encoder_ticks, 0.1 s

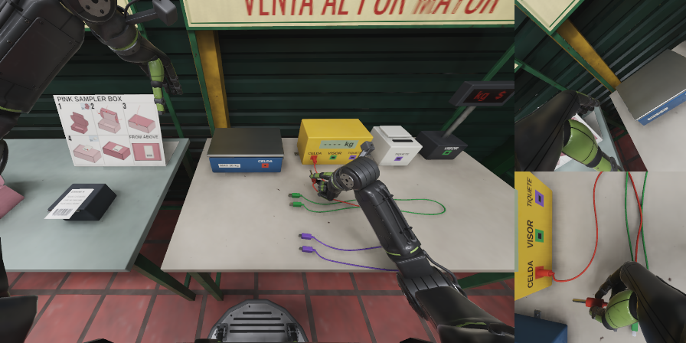R joints 26 31 -19 117 30 -99 156, 522 -219 874, 69 53 -49, -9 -61 -79, 4, tips 15 33 125, 16 60 126, 6 44 67, -10 41 59, -21 41 54. L joints 103 43 -66 90 73 -97 43, 544 215 1160, 0 1 -100, -100 0 0, 96, tips 15 12 123, 21 -106 124, 4 -106 125, -13 -107 122, -28 -104 102. Torso joints 371. Base. Camera 103 -9 1341, 70 0 -71, 0 -100 -1
2342,2397,1832,3379,2390,922,3819,4,15,33,125,16,60,126,6,44,67,-10,41,59,-21,41,54,3224,2536,1298,3077,2877,941,2535,96,15,12,123,21,-106,124,4,-106,125,-13,-107,122,-28,-104,102,371,0,0,2048

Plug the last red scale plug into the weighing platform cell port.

2344,2396,1830,3378,2388,921,3820,0,16,39,123,17,53,124,6,44,67,-10,41,59,-21,41,54,3223,2537,1299,3076,2878,942,2534,96,15,12,123,21,-106,124,4,-106,125,-13,-107,122,-28,-104,102,371,3,44,2048
